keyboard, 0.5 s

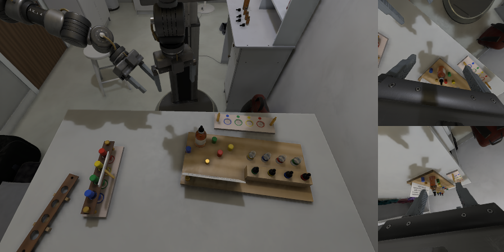R -165 488 515, 67 67 -32, 43 0 90, 66. L -51 433 459, 0 100 0, 93 0 38, 110. Base. Camera 666, -1 84 54, 100 1 0

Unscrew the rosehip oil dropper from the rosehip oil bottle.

R> a1 L> a1 B 21 1 2.7
